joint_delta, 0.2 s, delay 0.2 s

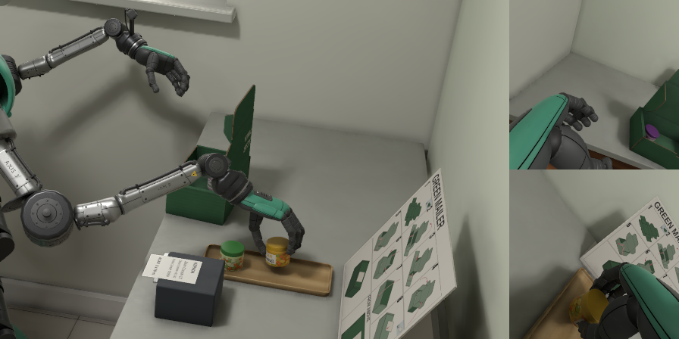R joints 36 44 -9 86 16 -65 23, 627 -492 57, 15 -26 -95, 92 -32 24, 40, tips 15 20 124, 21 75 125, 4 76 125, -13 71 122, -27 73 109. L joints 37 31 -10 99 71 -66 36, 589 137 155, -3 -83 -56, -100 3 1, 56, tips 15 -12 124, 21 -82 125, 4 -83 125, -13 -83 122, -28 -84 109. Torso joints 220. Base. Camera -79 -1797 975, 39 80 -45, 92 -38 11

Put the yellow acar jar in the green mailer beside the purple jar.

R478531533617526401514485t501516497i500492499m500495499r500501500l500500500 L499501501502500500501501t500500500i500499501m500500500r500500500l500500500 B500500500
